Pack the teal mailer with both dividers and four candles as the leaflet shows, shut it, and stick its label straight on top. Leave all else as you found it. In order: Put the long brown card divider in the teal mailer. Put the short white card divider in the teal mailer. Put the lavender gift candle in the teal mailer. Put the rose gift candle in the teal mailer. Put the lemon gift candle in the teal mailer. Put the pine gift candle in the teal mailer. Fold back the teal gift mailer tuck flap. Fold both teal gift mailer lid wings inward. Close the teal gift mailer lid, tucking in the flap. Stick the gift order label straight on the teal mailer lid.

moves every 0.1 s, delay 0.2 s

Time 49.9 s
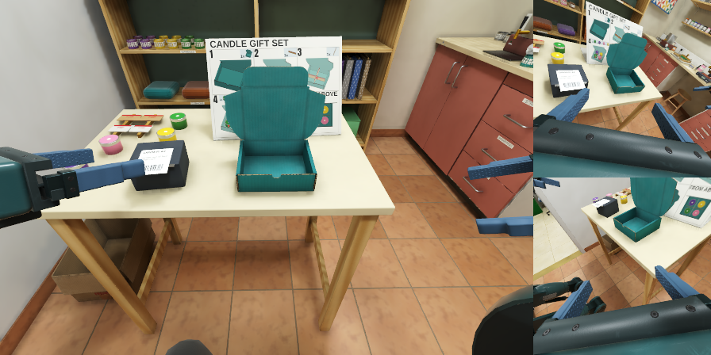C540 R577567321426556538544496590110e615588245 L448550319551537578586482453110e383586243 E484540

hold
E510498
E535494
E568487
E598482
E615479
E613479
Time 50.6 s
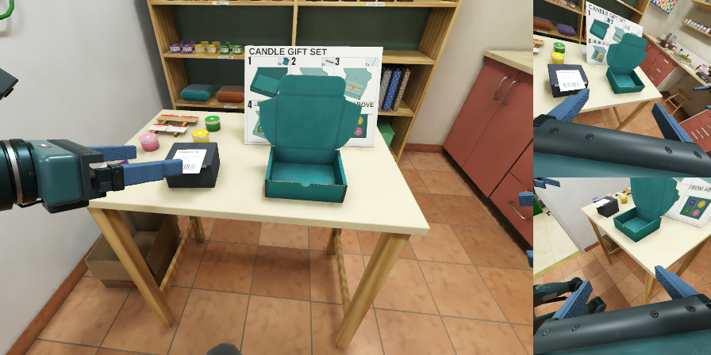C537 R596568300437556555564496577110e615589216 L470551328568537564573482434110e389586270 E498537

E593483
E559489
hold
hold
hold
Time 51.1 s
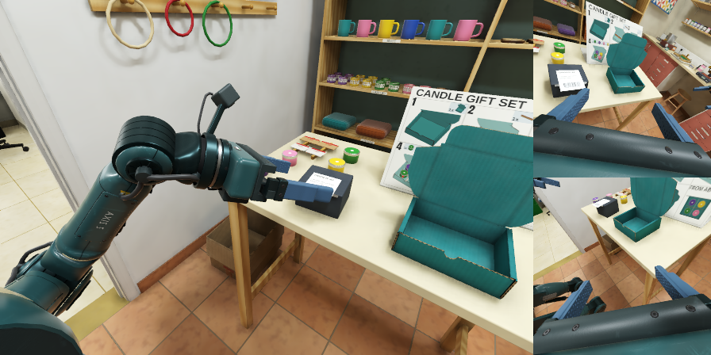C533 R616570250468556577591496541110e597591167 L516552331589537527536482409110e417588314 E524532

hold
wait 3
Le487488502
Le474474503
Le471466503
Le473466501
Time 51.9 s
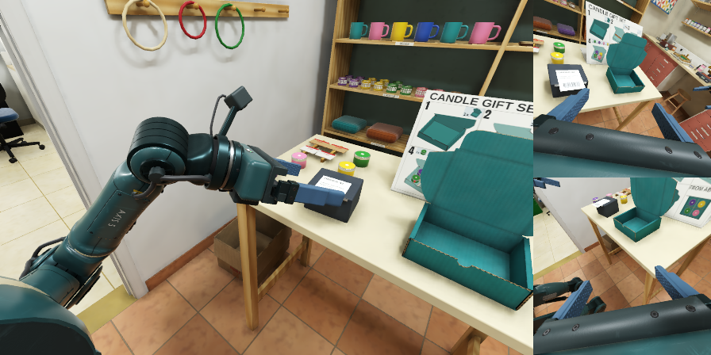C532 R617570249469556577592496540110e596591166 L517552331589537526535482408110e413583316 E525532

L499500500e477467500
Le479468499
Le482470498
Le486472498
Le489475498
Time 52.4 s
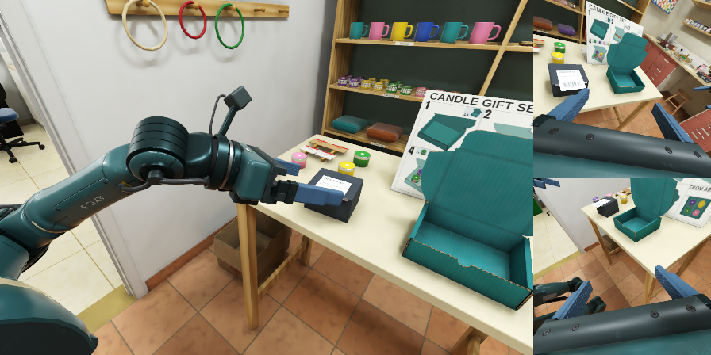C532 R617570249469556577592496540110e596590166 L517552331589537526535482408110e401564316 E525532

Le491477498
Le493478498
L499500501e493480497
Le494485497
hold
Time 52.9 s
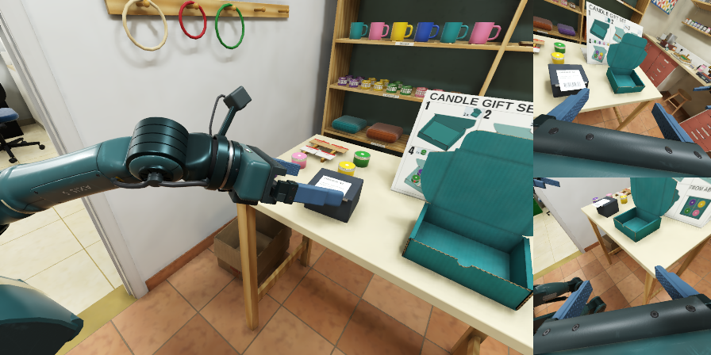C532 R617570249469556577592496540110e596591166 L518552331589537526535482408110e396552315 E525532

hold
hold
hold
R500501500 L500501500
R500507500e501508500 L500507500e500508500
R500516500e501516500 L500516500e500517500
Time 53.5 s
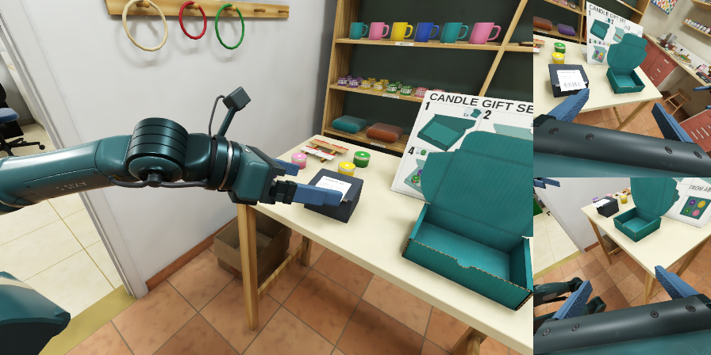C532 R617570249469556577592496540110e596591166 L517553331589537526535482408110e395551314 E525532

R500522500e500521500 L500522500e500522500
R500524500e498522500 L500524500e500522500
R500524500e498522500 L500524500e499522499
R500520500e500520500 L500520500e500520500
R500513500e504516501 L500513500e501517501
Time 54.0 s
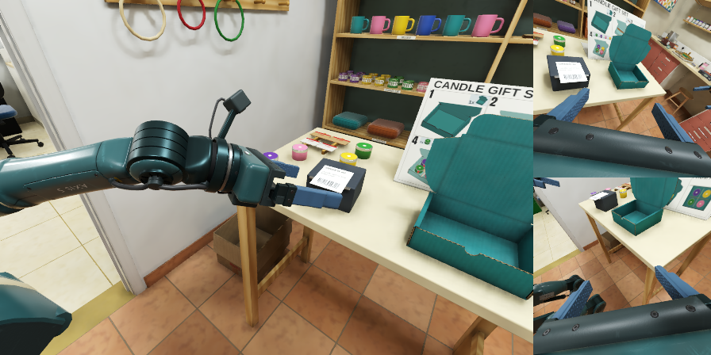C532 R617571249469556577592496540110e595591165 L517554331589537526535482408110e395551314 E525532

hold
hold
R500500500
hold
hold
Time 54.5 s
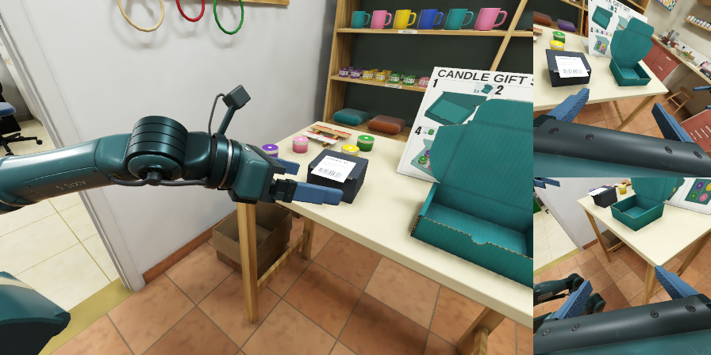C532 R617570249469556577592496540110e596591166 L517552331589537526535482408110e396551314 E525532

hold
R501500502
R503500505501501499500
R505499509502502497500
R507498514503503496500
R511497519505504495500e506503508
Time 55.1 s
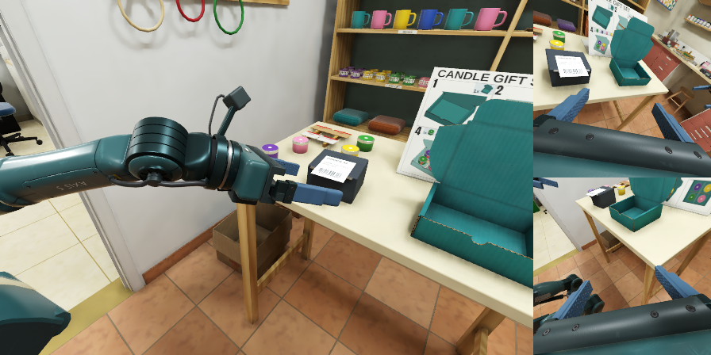C532 R618570251471555578592494539110e597591166 L517552331589537526535482408110e396551314 E525532

R513496523506505494500e507505511
R515493527507506492500e508503512
R516490530508506490500e509502513
R517488533509506489500e510502514
R518484535511507487500e510502515
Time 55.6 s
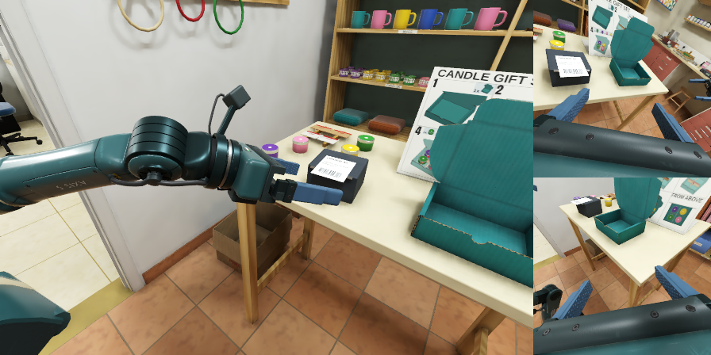C532 R625566264486548586593477528110e601592172 L517552331589537526535482408110e396551314 E525532

R518479537513507484500e511501516
R516473538514507482500e512500518
R513466538516507480500e513499520
R509459537517506477500e514498520
R504452535519506473500
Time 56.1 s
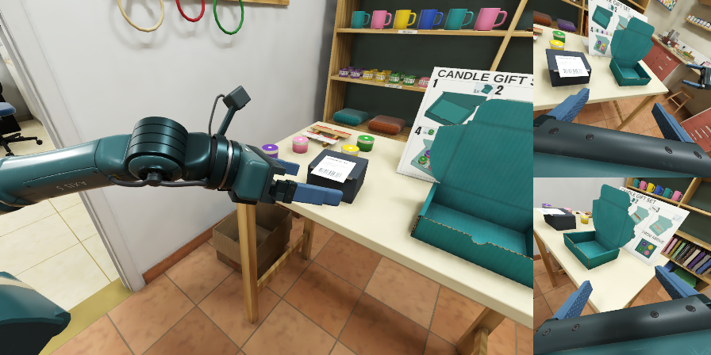C532 R634554285509527596583445508110e608591182 L517552331589537526535482408110e396551314 E525532

R497444531521505469500
R488438525523504466500e513494523
R479433519524504463500e513493524
R470431512524504460500e513491525
R461430504525505457500e513489525
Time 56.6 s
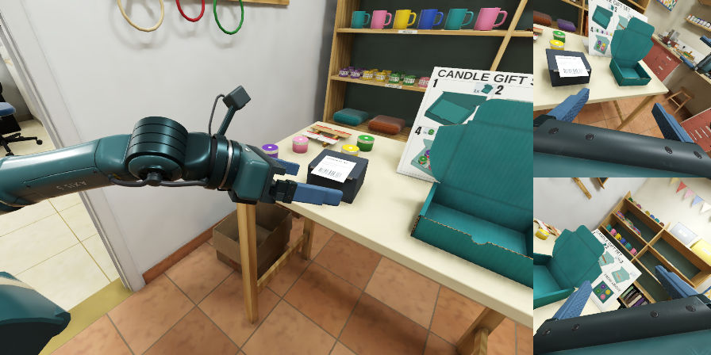C532 R630523301518478596537411473110e616587194 L517552331589538526535482408110e396551314 E525532

R452434497525506455500e513486524
R442439490526507452500e512485524
R434448485527507451500e511484524
R428460482527508450500
R424474480527509450500
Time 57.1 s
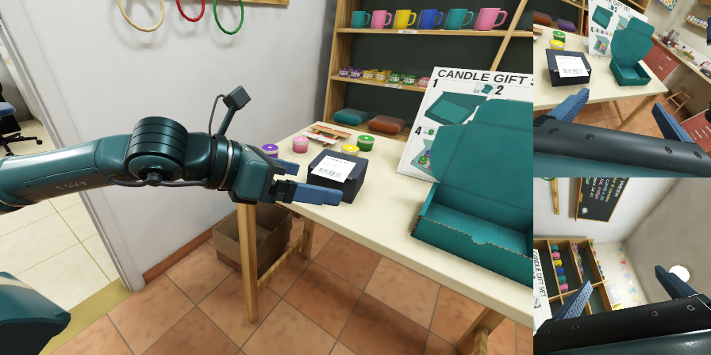C532 R602489299485432572459438433110e623580208 L517552331589537526535482408110e396551314 E525532

R421488480528508449500e509477520
R422503482528508448500e508476519
R426518486527508448500e508474516
R435531490526508448500e507473513
R446542495525507449500
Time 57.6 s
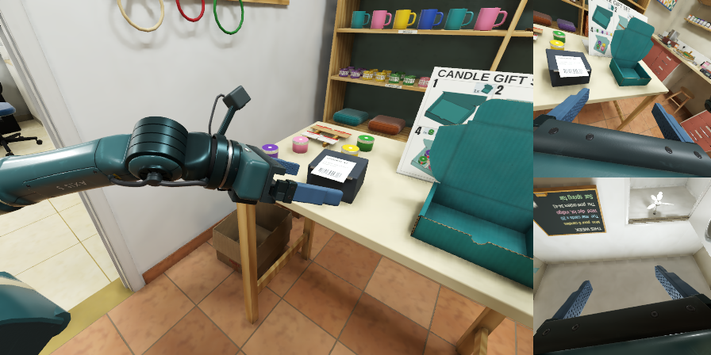C532 R560485289429445544433535434110e628567219 L517552331589537526535482408110e396551314 E525532

R459550501524507449500
R472554507522507449500
R487554513520507451500
R501551517518507452500
R514547519516507454500e501473502
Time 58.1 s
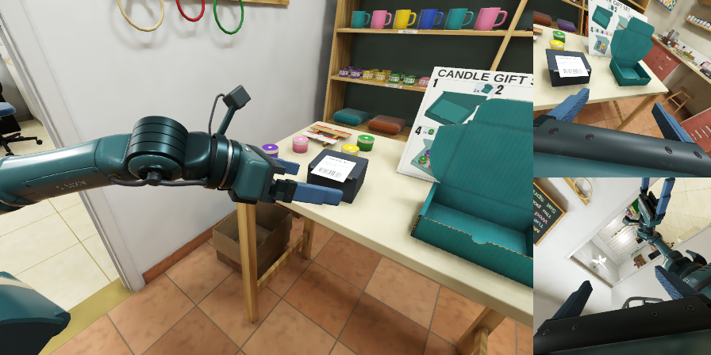C532 R541512291410509543496596471110e630552223 L517552331589537526535482408110e396551314 E525532

R524540519514507456500e501475498
R532532519512508458500e500476499
R538524518510509461500e499477498
R542517516508509464500e499479496
R544510513507510467500e498481496
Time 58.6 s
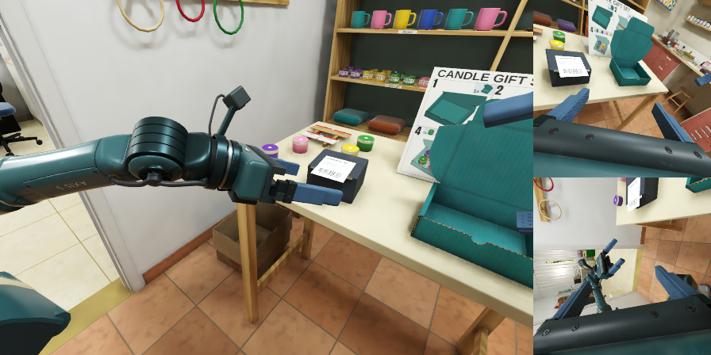C532 R556532301448559562568572489110e631539223 L517552331589537526535482408110e396551314 E525532

R544504510506510470500e498484496
R541499507504509472500e499485496
R538495504503509476500e498486497
R534493502503509480500e498489496
R531492500502508482500e498490496
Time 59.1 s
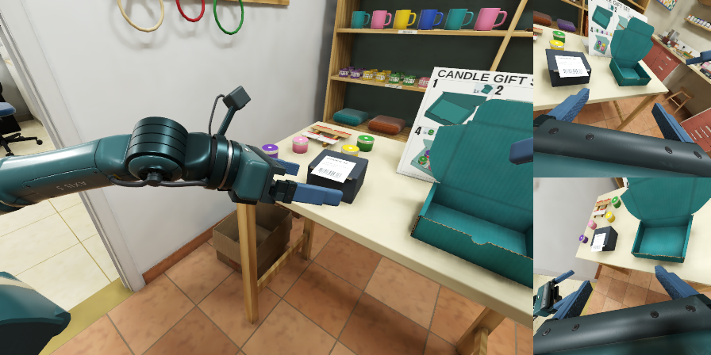C532 R579534305496569572594527480110e630531221 L517552331589537526535482408110e396551314 E525532

R525492499501507485500e498491498
R520493498501506488500
R515494498501504491500
R510496499501503494500
R505498500
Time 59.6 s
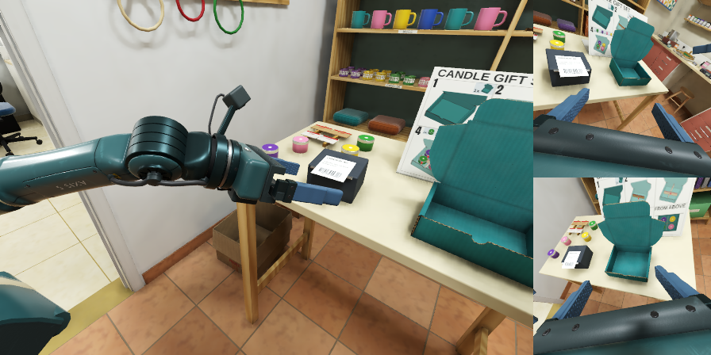C532 R592530305522565573595502469110e629527219 L517552331589537526535482408110e396551314 E525532

hold
hold
hold
B500501498
B502504492
B503508485
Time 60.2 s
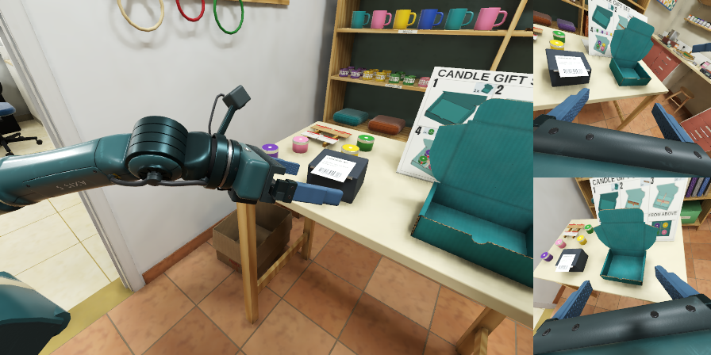C532 R594529305525564573595500468110e629527219 L517552331589537526535482408110e395551314 E525532

B505512478
B506516471
L500500500 B508520464
B509523458
B511525453
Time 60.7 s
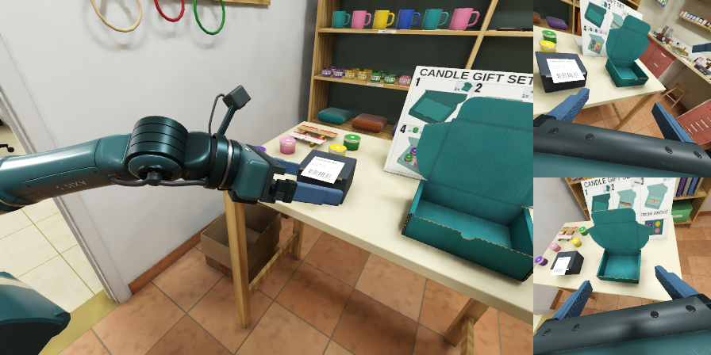C532 R594529305525564573595501468110e630527220 L517552331589537526535482408110e395551312 E525532

B512527448
R500500500 B513530444
B514532439
B515534436
B515535434
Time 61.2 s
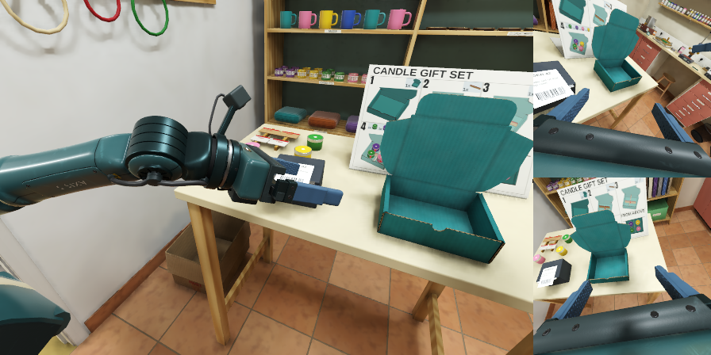C532 R594529305525564573595500468110e629527219 L517552331589537526535482408110e396551314 E525532

B516536433
B516537430
B516536431
B516536431
B516536432
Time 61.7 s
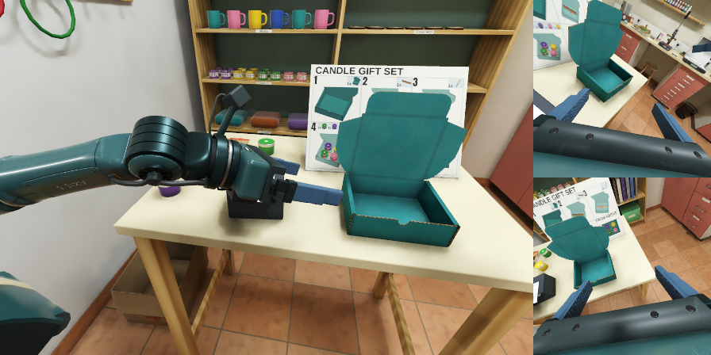C532 R594529304525564573595500468110e629527219 L517552331589537526535482408110e396551314 E525532

B516535434
B515534437
B514532440
B512529445
B511527449
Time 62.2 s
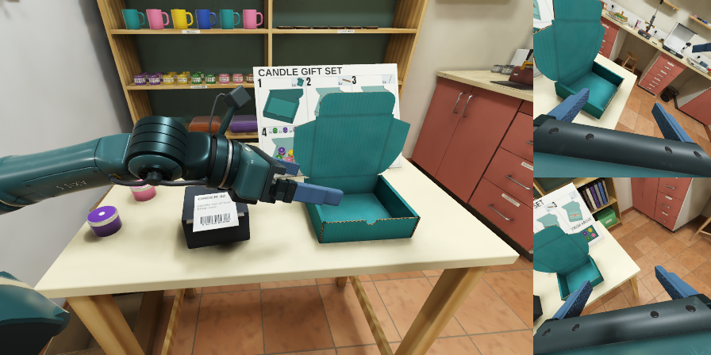C533 R594529304525564573595500468110e629527219 L517552331589537526535482408110e396551314 E525532

B510524454
B509521460
B508518466
B506515472
B504511479
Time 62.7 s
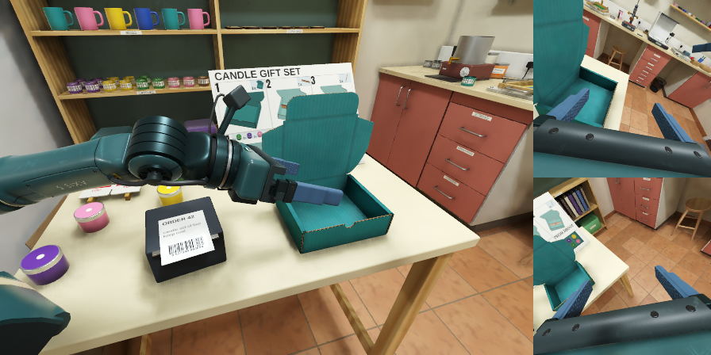C532 R594529305525564573595501468110e629527219 L517552331589537526535482408110e396551314 E525532

B503508487
B501504494
hold
hold
hold
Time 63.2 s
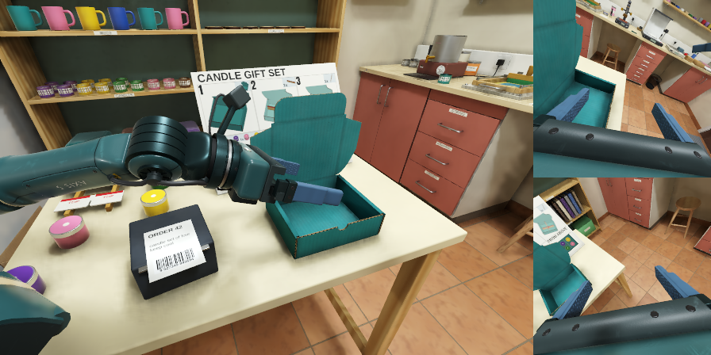C533 R594529305525564573595500468110e629527219 L517552331589537526535482408110e396551314 E525532

hold
hold
R484504505498495504460 L485503506500500502460
R466508510497489509460 L469507513499500505460
R453510513496485511460 L457509518499501508460
R447512514495483513460 L451510519499501509466
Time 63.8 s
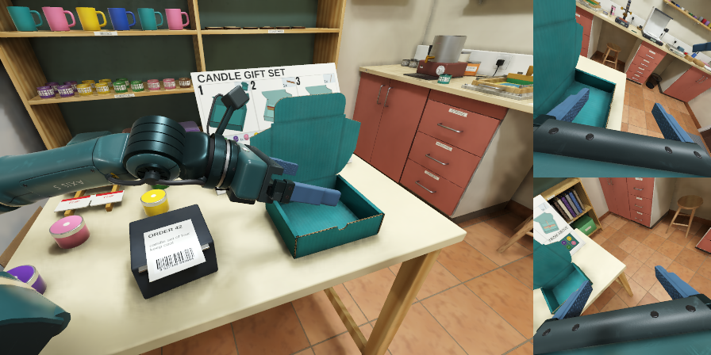C532 R589531306518566573596504473106e629527222 L513553332588540526535482408103e390548309 E525532

R444513515494482514468 L448511520499501509500
R444512515494482514500e492502530 L448511520499501509500
R445511515495482515500 L449512519499501509500
R445511514495482515500 L449512519499501510500
R445511514495482514500 L449512519499502510500
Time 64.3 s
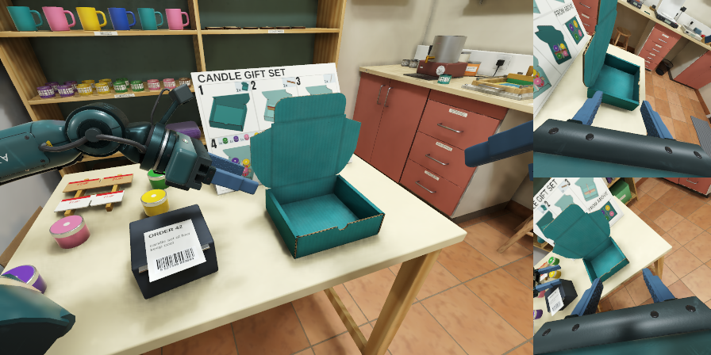C532 R559537314477572565596528503061e625528239 L486559342581554523536486408064e378541289 E525532

R444510514495482514500 L448512519499502510500
R445509513495483514500 L448512519499501510500
R447509513495483515500 L448512519499501510500e498500494
R448509513495482515500 L449512519499501509500e499501497
R450508512495483513500 L449511519499501509500e500502501
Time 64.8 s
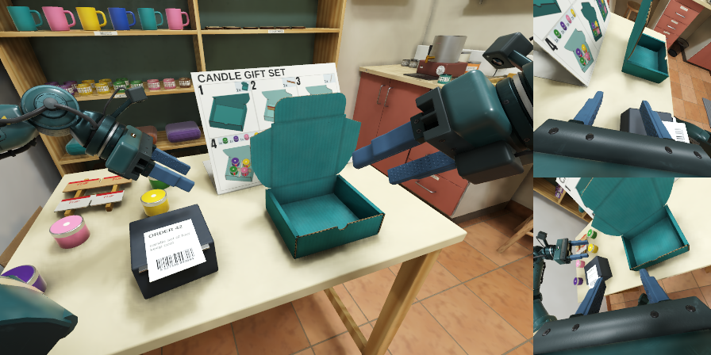C532 R528543322439566544579554528060e615538259 L457565353571568519535490407064e375538281 E525532

R460506509496487511500 L448511518499501510500
R472505506497491508500 L448511519499502510500
R487502503499496504500 L449511519499502510500
R496500501500499501500 L449511519499501510500
L448511518499501510500
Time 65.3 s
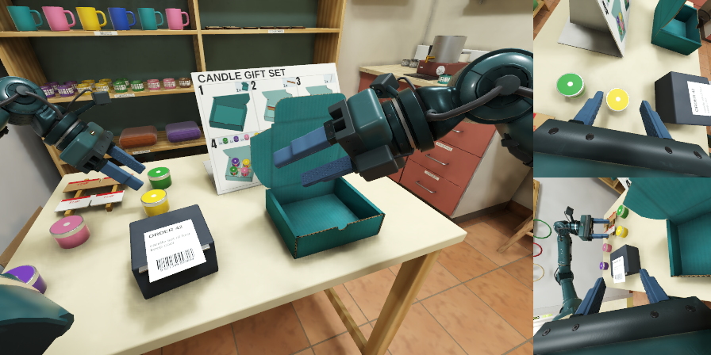C532 R507547327419555521558571541060e603547272 L429571363559579515533494406064e376539284 E525532

L448511519499501510500
L449511520499501510500
L449510520499501511500
L448510519499501511500
L450510518499501510500
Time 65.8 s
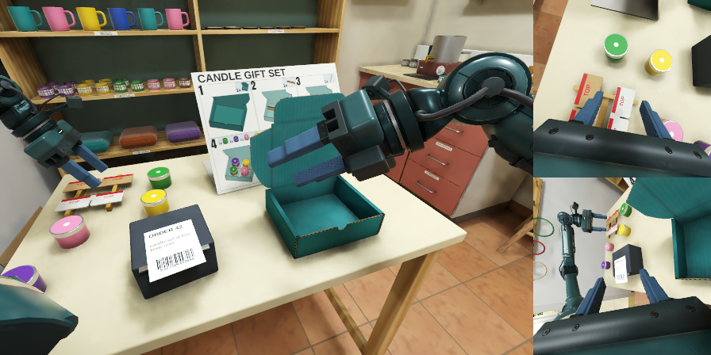C532 R507547327419554521558571541060e603547272 L400576373545588512531497405064e381543294 E525532

L461508515499501508500
L473506511499501506500
L487503506500500504500
hold
hold
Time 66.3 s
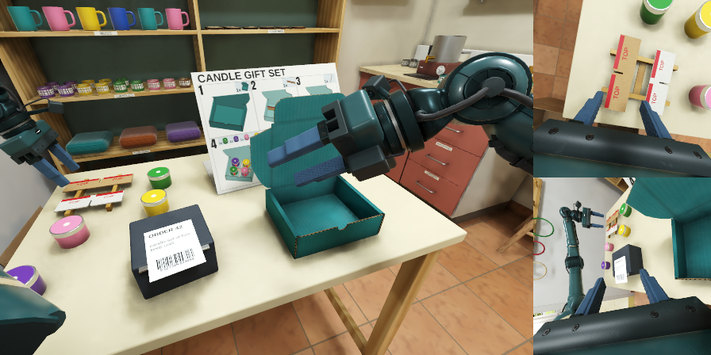C533 R507547327419554521558571541060e603547272 L379581381534593510529499404064e389546308 E525532

hold
hold
L497507500
L494514500500501500500
L494514500
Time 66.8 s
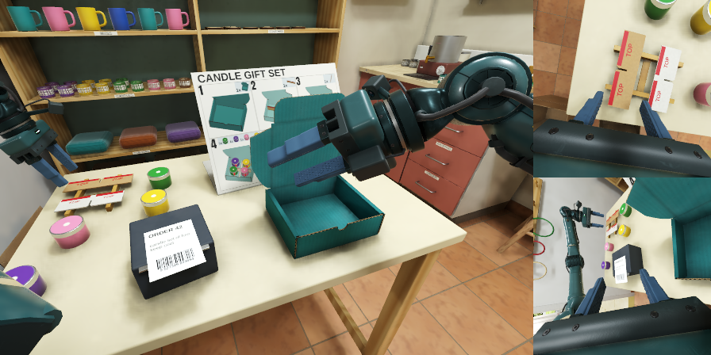C532 R507547327419554521558571541060e603547272 L379581381533594510530500405064e389546308 E525532

L498512500
L500511499
L499510500
hold
L500502500500500500460
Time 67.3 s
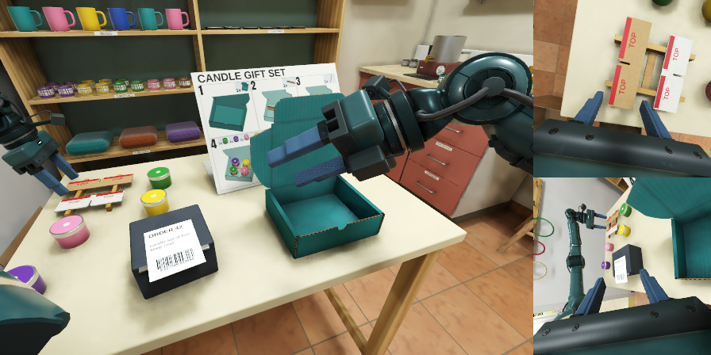C532 R507547327419554521558571541060e603547272 L377589381533594510529500404064e389548307 E525532

L500500499500500500460
L500500500500500500460
L500500500500500500460
L500500500500500500460
L500500500500500500490
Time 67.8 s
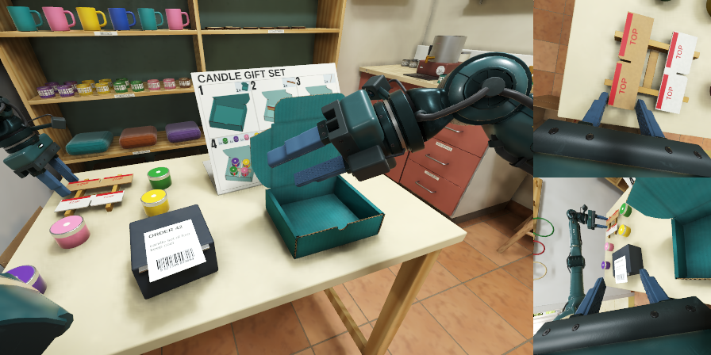C532 R507547327419554521558571541060e603547272 L377589381533594510529500404043e389548307 E525532

L501498500500500500490
L501487500500500500490
L503477499501501500500
L517475496504505499500
L530479492507510498500
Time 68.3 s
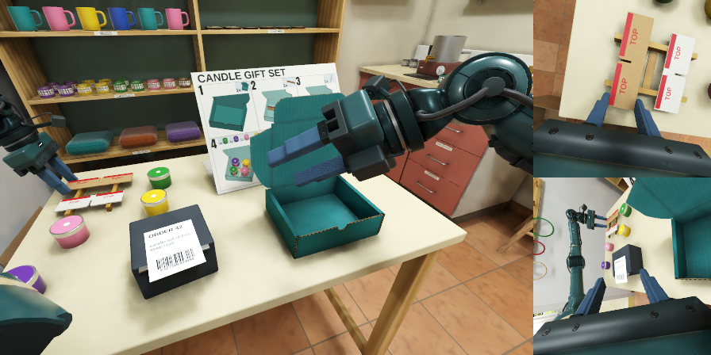C533 R507547327419554521558571541060e603547272 L377585381533594510529500404043e389546307 E525532

L541483488509514496500
L549485485510516495500
L553486483510517495500
L553487482511517495500e488490476
L553487483511517495500e492494481
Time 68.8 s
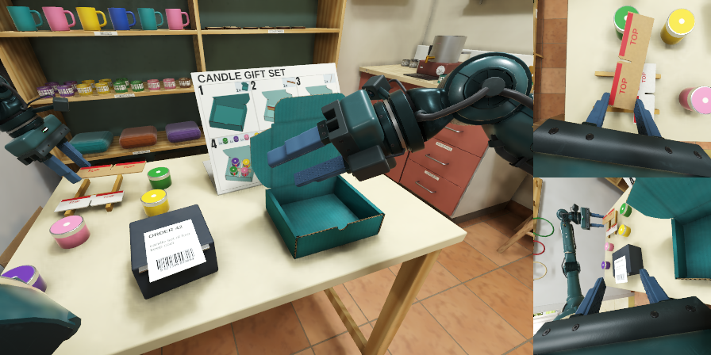C532 R507547327419554521558571541060e603547272 L397575375539590516507515401043e379541291 E525532

L552486483511517495500e494497485
L553486483511518495500
L553486483511518495500
L552486483511517495500
L552485483511517495500
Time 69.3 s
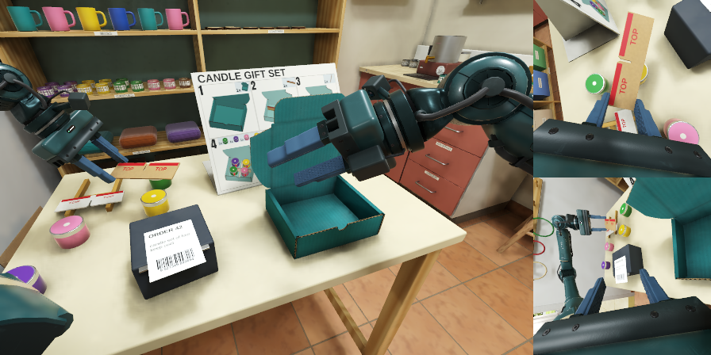C532 R507547327419554521558571541060e603547272 L426568365552583520478535409043e376539284 E525532

L552485482511517495500
L552486482511517495500
L552486482511517496500
L552486482511517496500
L551486482511517496500
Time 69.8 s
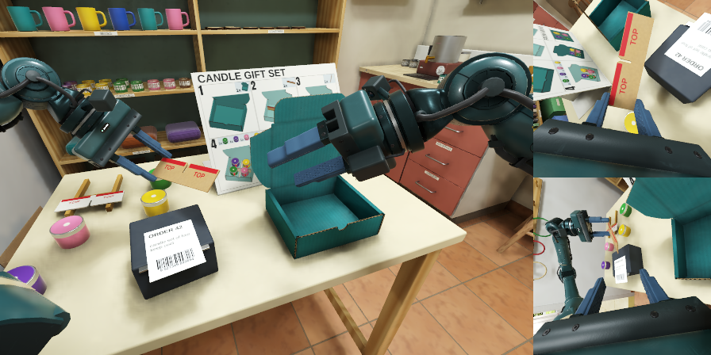C532 R507547327419554521558571541060e603547272 L454560355564574517455555430043e377540287 E525532

L548486483511516495500
L538489487509512496500
L526493490506509498500
L514496494
hold
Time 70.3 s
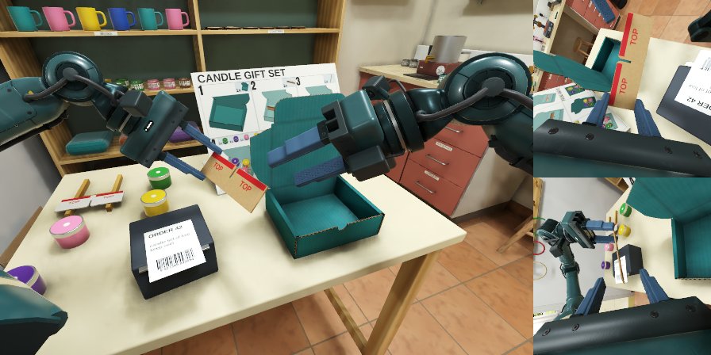C532 R507547327419554521558571541060e603547272 L478554346573567512443570456043e382543298 E525532

L500500500500500499500
hold
hold
R489502502499500499468
R477503504497500497500
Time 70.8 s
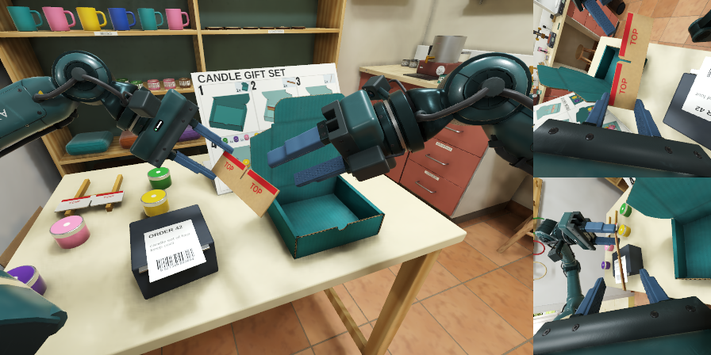C532 R507547327419554521558571541060e603547272 L480553345574566511443571459043e383544298 E525532

R473504505496500496500
R475504505497501497500
R480506504498501498500
R484508503
R486509503
